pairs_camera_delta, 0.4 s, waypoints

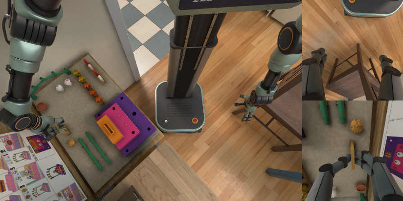R -434 130 759, 7 30 95, -74 66 -16, 2, tips 0 -9 145, 12 10 146, -12 10 146. L 551 45 963, 19 26 95, 0 -96 27, 126, tips 0 75 145, 12 -74 147, -12 -74 147. Base. Camera 1592, -7 -30 -95

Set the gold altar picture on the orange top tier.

R: position x=+47 y=-16 z=-51 rotation rx=-0.1 ry=+0.1 rz=+0.5 grip=-2 thumb thumb_x=+0 thumb_y=+22 thumb_z=-12 index index_x=+0 index_y=-16 index_z=-8 middle middle_x=+0 middle_y=-17 middle_z=-8 | L: position x=+0 y=+0 z=+0 rotation rx=-0.1 ry=-0.1 rz=+0.0 | base forward=+0 left=+0 turn_left=+0.1
